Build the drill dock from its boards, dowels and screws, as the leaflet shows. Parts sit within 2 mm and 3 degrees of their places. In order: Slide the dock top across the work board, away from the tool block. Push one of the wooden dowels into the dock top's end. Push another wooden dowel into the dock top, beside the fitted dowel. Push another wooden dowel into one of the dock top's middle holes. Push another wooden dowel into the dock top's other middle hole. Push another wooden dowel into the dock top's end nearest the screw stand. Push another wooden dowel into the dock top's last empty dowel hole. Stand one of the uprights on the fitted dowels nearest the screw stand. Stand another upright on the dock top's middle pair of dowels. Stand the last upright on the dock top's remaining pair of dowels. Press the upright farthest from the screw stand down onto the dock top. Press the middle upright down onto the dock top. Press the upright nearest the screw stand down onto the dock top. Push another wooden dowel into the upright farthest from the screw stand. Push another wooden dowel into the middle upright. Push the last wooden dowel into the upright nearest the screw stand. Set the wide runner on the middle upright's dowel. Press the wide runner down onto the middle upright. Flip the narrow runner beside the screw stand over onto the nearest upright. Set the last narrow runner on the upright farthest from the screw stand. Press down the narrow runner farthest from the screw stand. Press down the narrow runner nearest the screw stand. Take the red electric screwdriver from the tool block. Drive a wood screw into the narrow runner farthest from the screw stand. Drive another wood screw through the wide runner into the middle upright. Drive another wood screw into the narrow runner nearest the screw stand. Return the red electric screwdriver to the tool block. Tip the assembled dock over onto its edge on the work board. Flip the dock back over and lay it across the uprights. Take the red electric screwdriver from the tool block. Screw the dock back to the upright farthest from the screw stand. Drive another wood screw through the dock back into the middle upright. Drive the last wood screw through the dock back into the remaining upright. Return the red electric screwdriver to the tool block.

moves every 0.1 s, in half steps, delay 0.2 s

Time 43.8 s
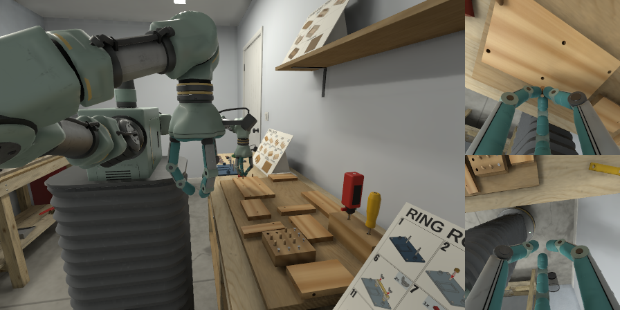C513 R485537348500600500454500411016t500484647i514508646m486508646e438502302 L514589532500600499594500467005t500510647i509495647m491495646e458523575

L473514624
L479530595
L486536561
L492528529
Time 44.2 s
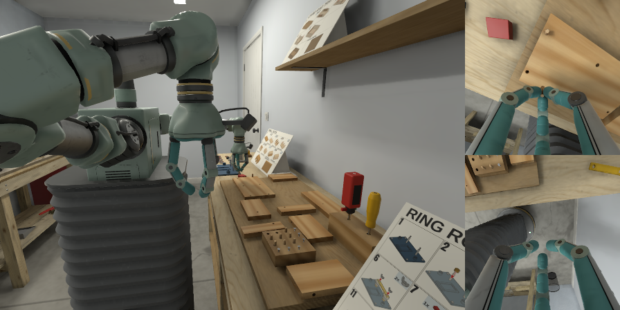C513 R485537348500600500454500411016t500484647i514508646m486508646e438502302 L510590554500600499594500467005t500510647i509495647m491495646e445523581

L495512512
hold
hold
hold
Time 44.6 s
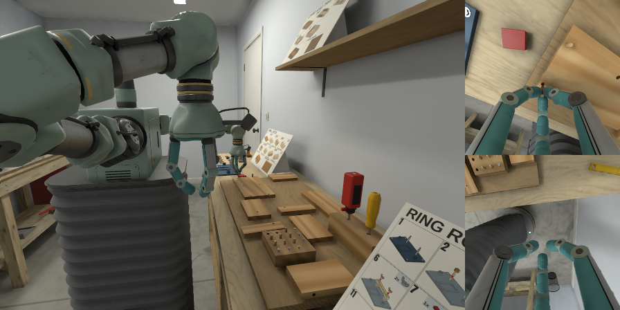C513 R485537348500600500454500411016t500484647i514508646m486508646e438502302 L508595562500600500594500466005t500510647i509495647m491495646e442525583

hold
hold
L500498498
hold
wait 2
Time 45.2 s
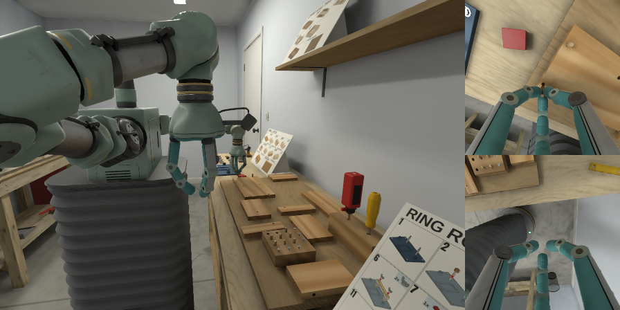C513 R485537348500600500454500411016t500484647i514508646m486508646e438502302 L508595562500600500594500467005t500510647i509495647m491495646e442525583

L498506498i497503498m503500499
L498516498
L498522498
L498522500
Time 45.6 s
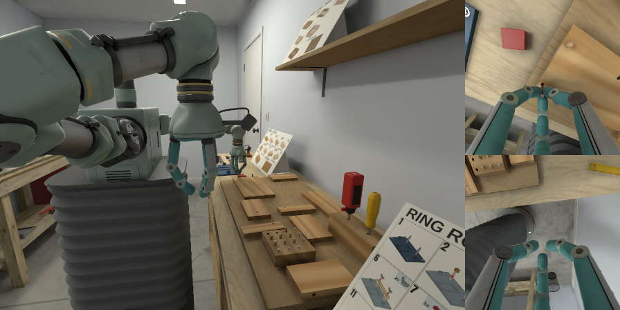C513 R485537348500600500454500411016t500484647i514508646m486508646e438502302 L508595562500600500594500467005t500510647i509495647m491495647e442525583

L498516500
L498510500
L500504496i497501499m502502499
L502502494
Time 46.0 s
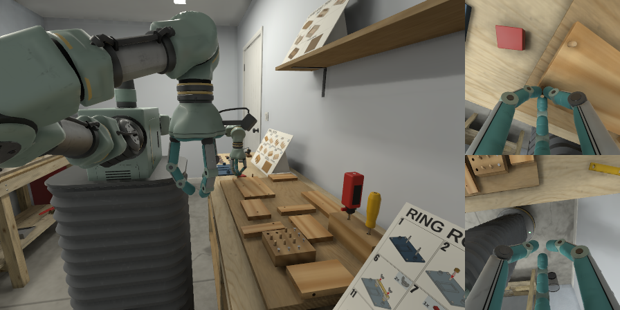C513 R485537348500600500454500411016t500484647i514508646m486508646e438502302 L508599561500600500594500467005t500510646i509495646m491494647e442526582

L503500492
hold
Li496501498
hold
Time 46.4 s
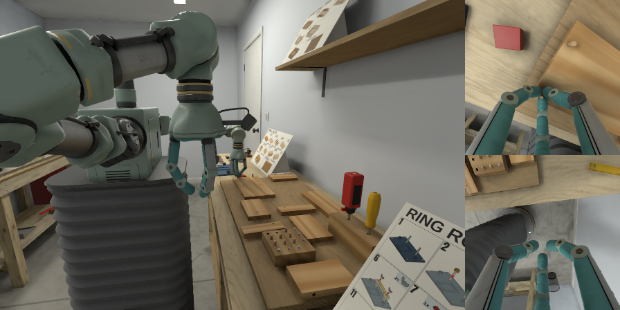C513 R485537348500600500454500411016t500484647i514508646m486508646e438502302 L509599561500600500594500467005t500509646i510495647m491495647e443527582

hold
Lm503502498
hold
Li498501499m502500499
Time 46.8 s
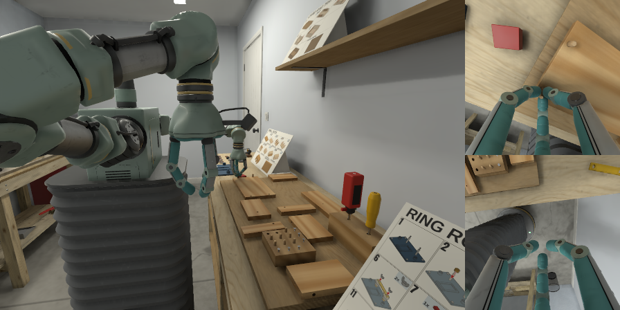C513 R485537348500600500454500411016t500484647i514508646m486508646e438502302 L509599560500600500594500467005t500509646i509494647m490495647e443527582

Lt500501500i500501500m500499500
Lt500502500i501499500m499499500
Lt500503500i503499500m497498500
Lt500504500i503498500m496498500
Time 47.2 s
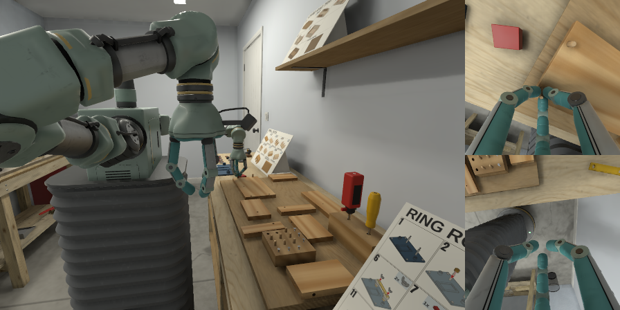C513 R485537348500600500454500411016t500484647i514508646m486508646e438502302 L509599560500600500594500467006t500510646i510494647m490495647e443527582

hold
Lt500502500m498499500
Lt500501500m500499500
L498488502t500501500
L496470502
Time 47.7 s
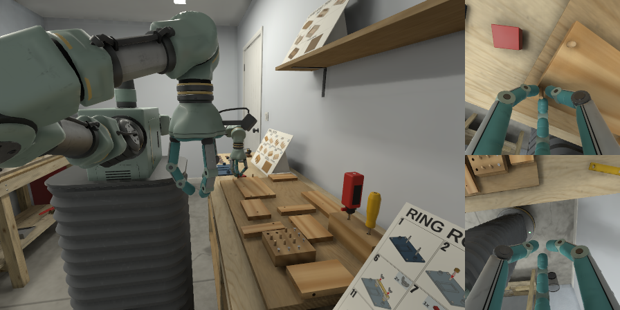C513 R485537348500600500454500411016t500484647i514508646m486508646e438502302 L509599560500600500594500467014t500514646i513492647m486493647e443527582

L494462504
L494468502
hold
hold
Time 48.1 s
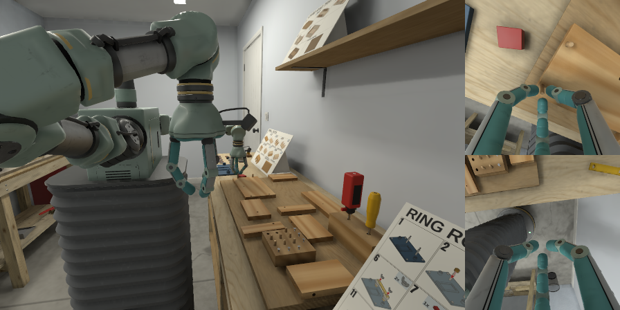C513 R485537348500600500454500411016t500484647i514508646m486508646e438502302 L509596561500600500594500467015t500515646i513492647m486492647e443526582

hold
hold
Lt500496500i495503499m504502500
hold
Lt500496501i495503500m505503500
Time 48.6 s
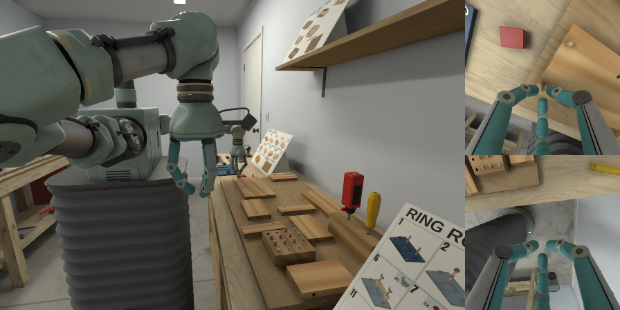C513 R485537348500600500454500411016t500484647i514508646m486508646e438502302 L508595561500600500594500467015t500515646i513492647m487492647e442525583

Lt500496500i496502500m505503500
Lt500495500i496502500m505503500
Lt500495500i495503500m505503500
L500502500t500498500i498501499m502501499
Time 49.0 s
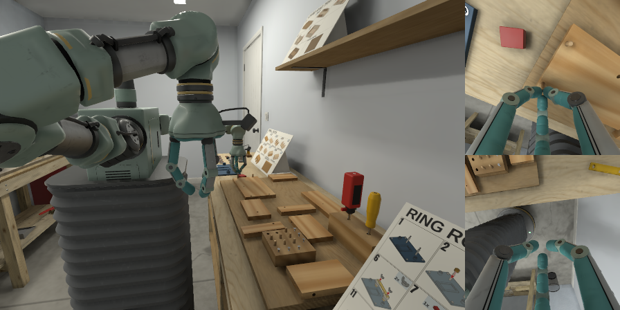C513 R485537348500600500454500411016t500484647i514508646m486508646e438502302 L508595561500600500594500467002t500509647i508496647m492495647e442525583

L500508500500500498500t500495497i493504496m507504496
L500518500t500495497i493504496
L498522500
L498526500t500495498m507504497
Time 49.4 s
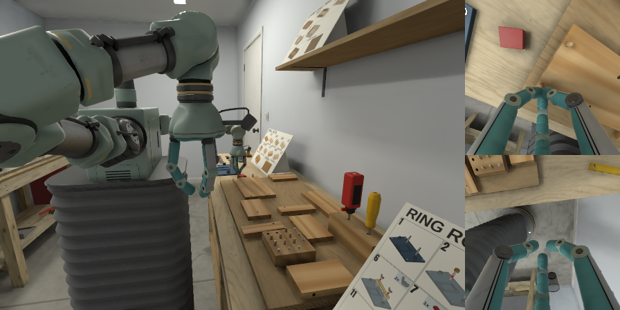C513 R485537348500600500454500411016t500484647i514508646m486508646e438502302 L509595561500600500594500467000t500507647i506496647m493496647e442525583

L498530500
L500530500t500494497i491505495m509505495
hold
L500522502m508505496
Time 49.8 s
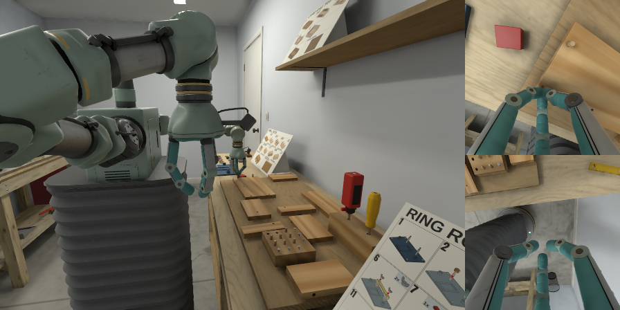C513 R485537348501600500454500411016t500484647i514508646m486508646e438502302 L508598561501600500594499467000t500506646i506497647m495497647e442526582

hold
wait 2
L498508500
L498498500500500500500
L498486500
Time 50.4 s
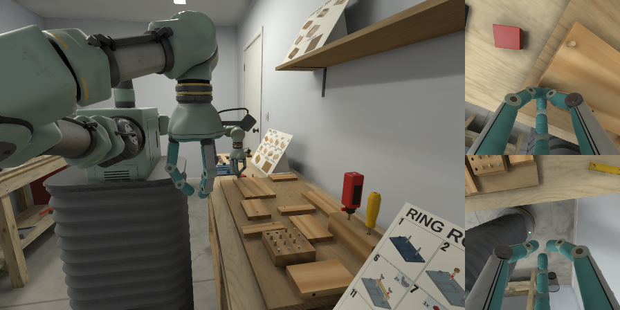C513 R485537347501600500454500411016t500484647i514508646m486508646e438502302 L509599560501600500594499467000t500506646i506496647m496496646e443527582

L498474500500500498500
L496458500t500494497i490505494m508507495
L494448500t500492496i488506493m510507493
L494456500t500491496i487507493m511508493
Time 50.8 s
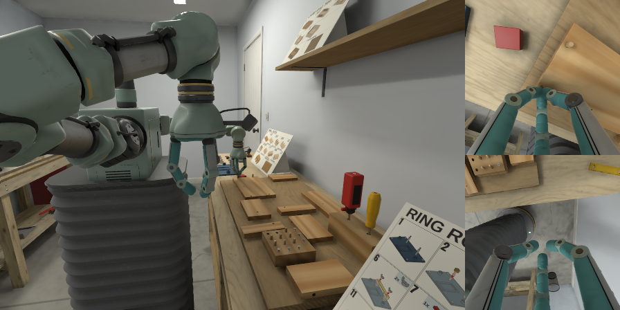C513 R486537348500600500454500411016t500484647i514508646m486508646e438502302 L509597560501600500594499467000t500507647i507497647m495496647e443526582

Lt500490495i486507492m512508492
Lt500489494i485508490m513509491
Li484508490m514509491
Lt500494497i491504495m507505496
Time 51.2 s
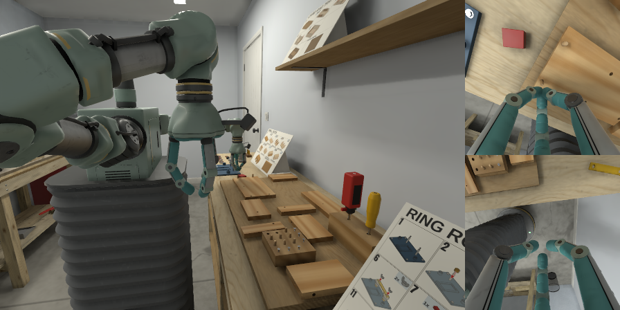C513 R485537348501600500454500411016t500484647i514508646m486508646e438502302 L508591560502600500594498467000t500507647i507497648m495496647e441524583

Lt500497498i494503497m504504497
B498500496
B494499483
Li494503496 B488499465
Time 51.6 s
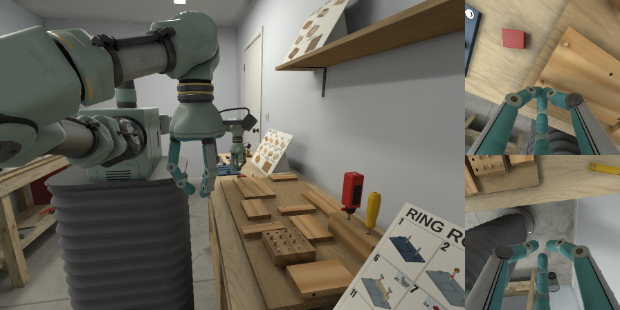C513 R485537348500600500454500411016t500484647i514508646m486508646e438502302 L509591560501600500594499467000t500508647i507497648m494496647e441524583

B481498449
B477498438
B475498432
B476498433
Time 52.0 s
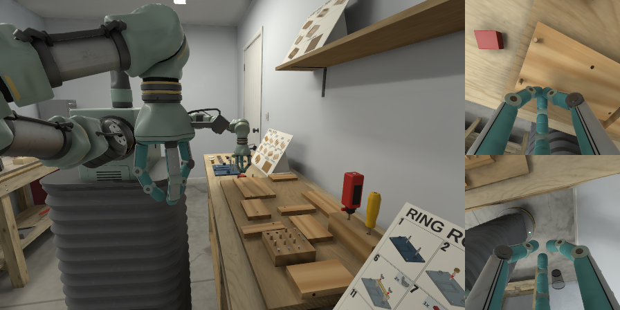C513 R470537339500600500444500417016t500484647i514508646m486508646e421502299 L516591548501600500590499457000t500508647i507497647m494496647e449524579

B478498441
B483499454
B490499471
Li494503497m504504497
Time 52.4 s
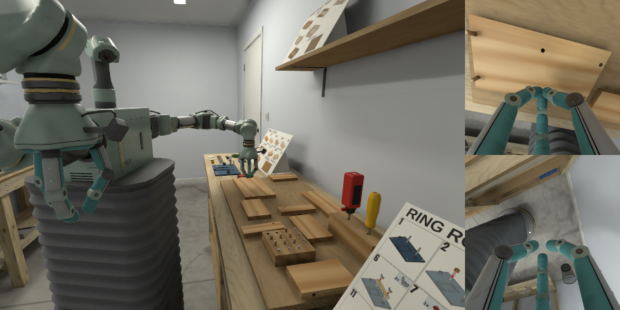C513 R440537327501600500430501428016t500484647i514508646m486508646e385502296 L523590524502600500581499441000t500508647i507497647m494496647e464524566

hold
hold
hold
R492496501500500500500
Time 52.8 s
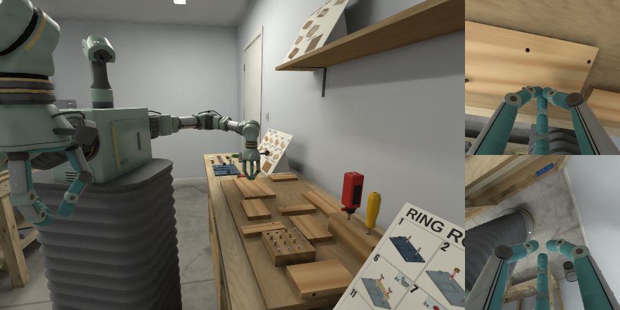C513 R435537326500600500428500431016t500484647i514508646m486508646e375502297 L525591520501600500579499439000t500508647i507497647m494496647e468524562

hold
L496496500
hold
hold
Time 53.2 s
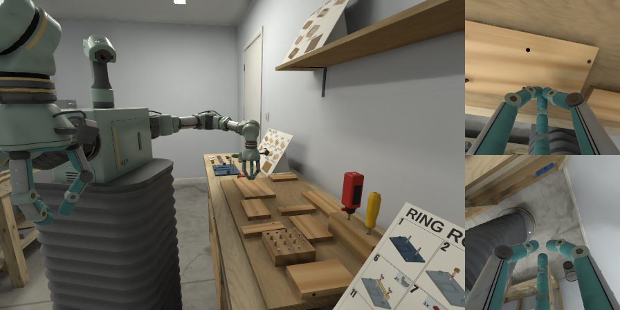C513 R435537326500600500428500431016t500484647i514508646m486508646e375502297 L524591520502600500579498439000t500508647i507497647m494496647e467524563

L500498478t500497498i495503497m503503497
L500496452t500501499i499500498m499501499
L502492412500498500500t500507500i505497499m493497500
L507492380t500509500i508495500m491496500
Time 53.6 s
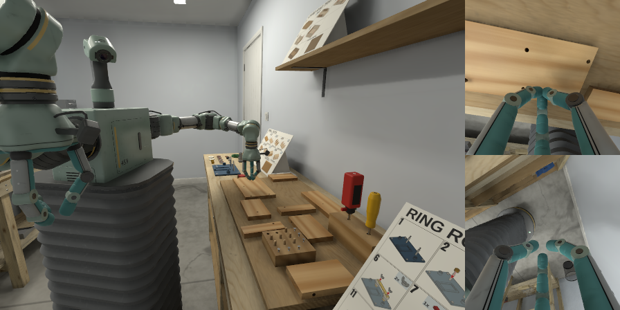C513 R435537326500600500428500431016t500484647i514508646m486508646e376502297 L524591519501600499579499439000t500508647i507497647m494496647e468524563

L508492360
L507492352500498500500t500503500
L507492352i501499500m499499500
L507492352500498500500
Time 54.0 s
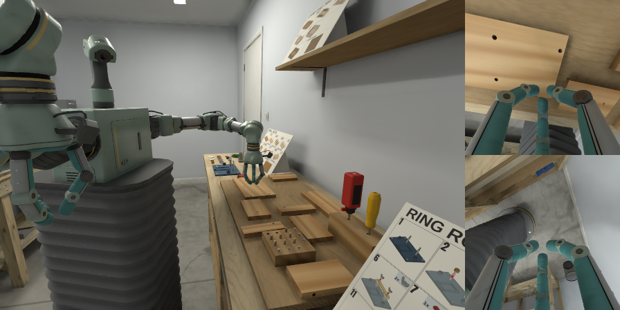C513 R435537326500600500428500431016t500484647i514508646m486508646e376502297 L525590500501600500579499439016t500517646i514493647m486493646e476524555

L507492352
L507492352500498500500t500499500i499500500m501500500
L507492352500498500500
L507492352
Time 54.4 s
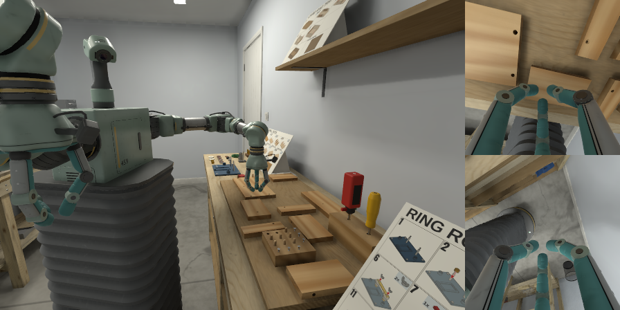C513 R435537326500600500428500431016t500484647i514508646m486508646e376502297 L526589476501600500580499440017t500517646i515492647m485492646e488524539

L507492352498496500500
L507492352
L507492352
L507492352500498500500
